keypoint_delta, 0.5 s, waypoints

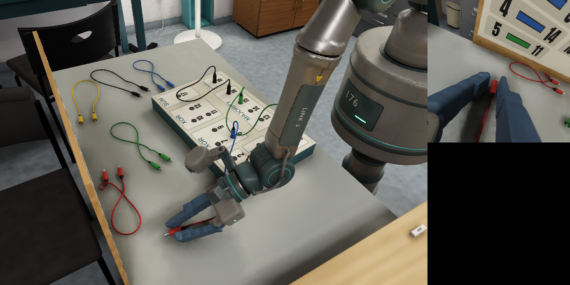R -69 622 378, -82 49 -29, -42 -17 89, 19. Base. Camera 1402, 2 70 72, 100 -3 0

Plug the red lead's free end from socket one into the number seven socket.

R500504500492496517507503483 B500500500
